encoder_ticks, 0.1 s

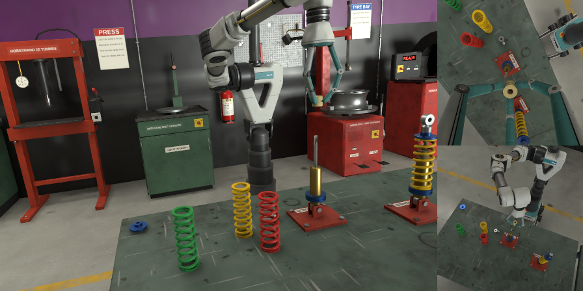R joints 113 21 -90 52 -80 106 93, 663 -95 368, 0 1 -100, -50 87 1, 22, tips 0 -17 199, 15 9 199, -15 8 199. Torso joints 305. Base. Camera 1388 -584 470, -94 24 -25, 27 96 -8
3336,2282,1030,2638,1138,3259,3107,22,0,-17,199,15,9,199,-15,8,199,305,0,0,2048

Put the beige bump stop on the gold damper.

3320,2299,1024,2653,1127,3242,3100,6,0,-8,197,5,1,195,-4,2,195,305,0,0,2048
